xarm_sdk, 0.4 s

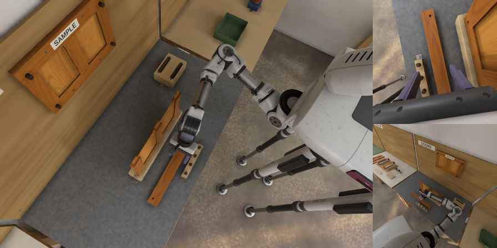R 493 405 136, -7 35 -94, 98 18 -1, 66. Base. Camera 386 633 1143, 16 -35 -92, -78 -61 9
arm.set_servo_cartesian([492.7, 404.7, 136.3, -179.6, -20.7, 100.1])
arm.set_gripper_position(514)
base.move(0.0, 0.0, 0.0)

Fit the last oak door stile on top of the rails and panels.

arm.set_servo_cartesian([495.4, 421.7, 66.3, -179.8, -19.4, 100.3])
base.move(0.1, -0.1, 0.0)
